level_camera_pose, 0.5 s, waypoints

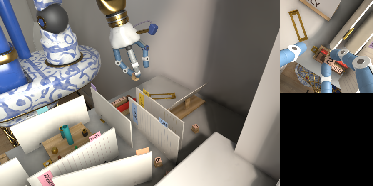R -27 305 543, 25 97 -6, -70 13 -70, 35, tips 0 -45 147, 14 8 148, -13 7 148. Base. Camera 470, -3 59 81, 100 5 0
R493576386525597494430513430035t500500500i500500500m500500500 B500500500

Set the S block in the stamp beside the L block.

R486594388520598504429518432019i494499498m506500498
